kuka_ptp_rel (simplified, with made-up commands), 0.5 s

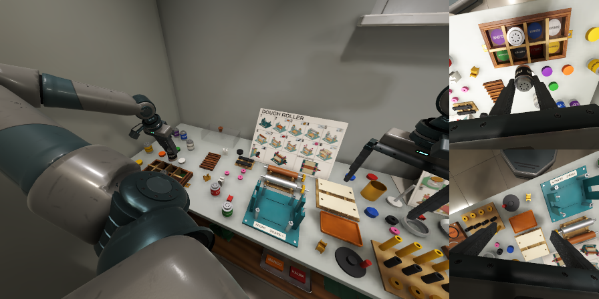R joints 102 11 -84 91 -78 98 -99, 575 32 266, 0 0 -100, 0 100 0, 128. L joints 54 131 -79 123 93 -49 25, 221 694 145, 23 13 -96, -49 87 0, 42. Torso joints 669. Base. Head 55 38. Camera 103 73 606, 45 64 -62, 82 -58 0

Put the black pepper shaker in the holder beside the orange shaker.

R: PTP_REL {A1 -0.09, A2 0.05, A3 -0.04, A4 0.11, A5 -0.08, A6 -0.08, A7 0.03}
L: PTP_REL {A1 0.73, A2 -0.21, A3 -4.80, A4 1.79, A5 -4.83, A6 3.12, A7 2.71}
L: GRIP(32.5)
SET_torso({t1 1.2})
